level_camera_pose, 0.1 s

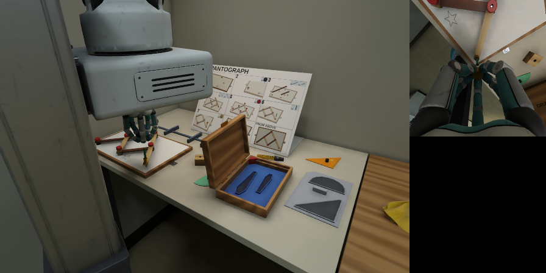R -223 350 741, 0 100 0, 81 0 -59, 17, tips 0 -17 146, 16 -5 146, 10 13 146, -9 13 146, -16 -5 146. Base. Camera 1266, -1 43 90, 100 2 0
R444587435500600500581500441017t500500500i500500500m500500500r500500500l500500500 B500500500

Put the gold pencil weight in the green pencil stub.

R444588435500600500581500441003t500505498i493503496m496494497r504494497l508503496
